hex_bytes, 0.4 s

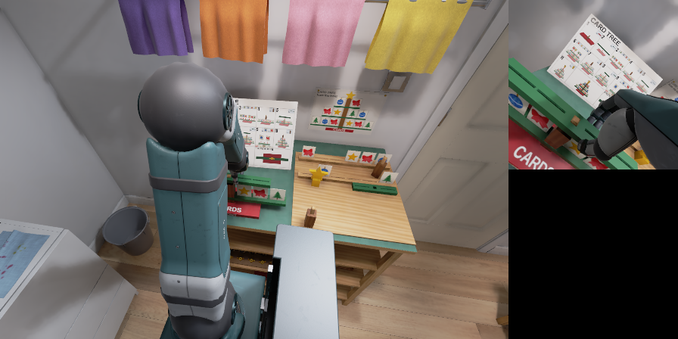R -60 642 563, -5 100 -1, 17 2 99, 29, tips 15 24 124, 21 68 125, 4 69 125. Base. Head -80 47. Camera 1650, 0 73 68, 100 0 0

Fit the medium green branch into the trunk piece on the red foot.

7FD7F9878800800800DB280A7FF7F4800800800800800800800800800800800
